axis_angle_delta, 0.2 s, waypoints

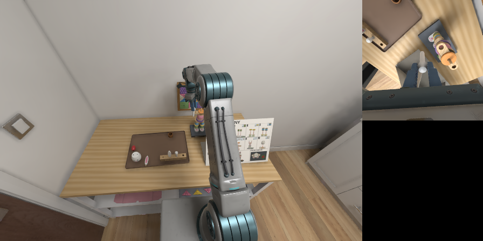R 651 19 1040, -11 -15 -98, 85 -53 -1, 20. Base. Camera 5 145 1562, 71 -5 -70, -7 -100 0

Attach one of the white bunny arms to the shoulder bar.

position: 2.5 -1.0 1.9; rotation: -0.01 -0.09 1.00 5.5; gripper: 0.0
base: 0.0 0.0 0.0
